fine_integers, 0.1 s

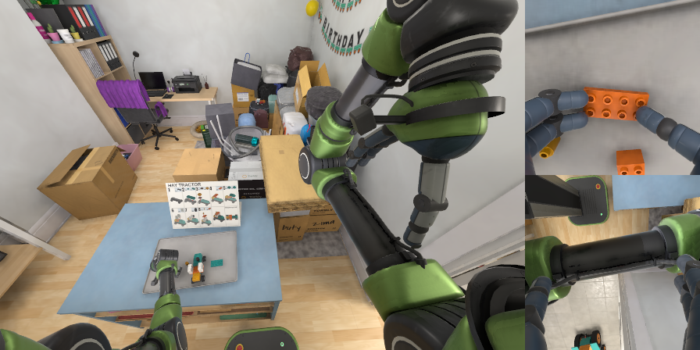R 275 -199 1592, 0 0 -100, 100 0 0, 126, tips 0 -75 146, 12 74 147, -12 74 147. L 449 447 792, 0 0 -100, 21 98 0, 44, tips 0 31 129, 12 -30 130, -12 -30 131. Base. Camera 115 -6 1794, 71 -6 -70, -8 -100 0
27550,-19900,159175,-22200,-22198,39,12610,0,-7484,14559,1152,7362,14675,-1151,7362,14675,44900,44656,79217,3328,31238,-14,4365,0,3060,12931,1152,-3014,13038,-1152,-3017,13071,0,0,0

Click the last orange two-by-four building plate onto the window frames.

27607,-19853,159180,-22208,-22194,34,12610,0,-7483,14560,1152,7360,14675,-1151,7360,14675,44892,44601,81123,3331,31251,-25,2877,0,2001,12511,1151,-2266,12806,-1151,-2110,12776,2,-9,-3
